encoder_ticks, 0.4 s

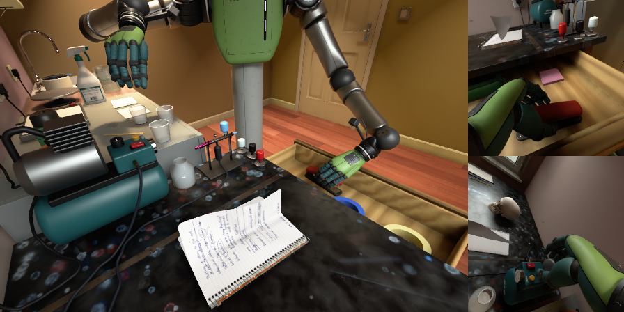R joints 61 74 -58 126 44 -62 56, 534 -301 1076, 28 1 -96, 96 3 28, 34, tips 18 36 125, 21 85 125, 4 85 125, -12 86 122, -27 84 111. L joints 20 27 -17 59 85 -79 -63, 460 225 696, -36 -36 -86, -54 83 -13, 38, tips 15 -19 125, 21 -72 126, 4 -71 125, -12 -72 122, -27 -76 109. Camera 1075 -91 1189, -85 0 -53, 4 100 -6
2737,2894,1384,3484,2546,1339,2684,34,18,36,125,21,85,125,4,85,125,-12,86,122,-27,84,111,2270,2350,1854,2714,3018,1150,1334,38,15,-19,125,21,-72,126,4,-71,125,-12,-72,122,-27,-76,109

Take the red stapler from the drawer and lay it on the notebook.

2737,2894,1384,3485,2546,1339,2684,34,19,37,125,21,86,125,4,86,125,-13,87,122,-27,85,111,2270,2350,1854,2714,3018,1150,1334,30,15,-19,125,21,-62,126,4,-63,125,-12,-64,122,-27,-70,109
